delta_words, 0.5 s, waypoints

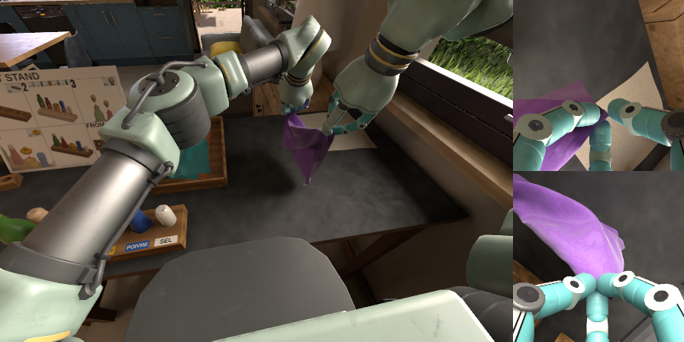R 163 240 336, -13 95 27, 17 29 -94, 2, tips 0 -11 146, 8 2 146, -8 3 146. L 107 313 545, 6 85 52, -23 -49 84, 7, tips 0 17 147, 8 -3 146, -8 -3 146. Base. Head -10 48. Camera 480, 0 75 66, 100 0 0

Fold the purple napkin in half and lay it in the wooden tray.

R right 0 close 2t500500500i495499498m504498498 L right 0 close 7t500500499i497501498m504500498 B500500500 E500500
